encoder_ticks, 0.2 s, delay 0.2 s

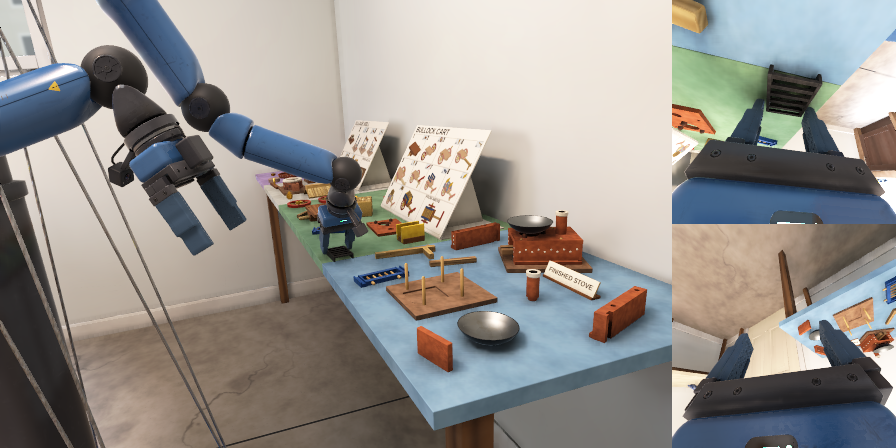R joints -21 -28 134 -14 -82 29, 350 -170 226, 46 -8 -89, 17 99 0, 94. L joints 2 20 46 -29 -77 117, 477 334 23, -17 47 -87, -94 -34 0, 54. Torso joints 845. Base. Camera 529 -719 376, -4 96 -27, 100 2 -9
1811,1733,3572,1890,1111,2383,94,2069,2277,2568,1719,1167,3382,54,845,0,0,2048

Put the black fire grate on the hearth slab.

1811,1732,3573,1890,1111,2383,94,2068,2260,2616,1722,1141,3368,45,845,0,0,2048
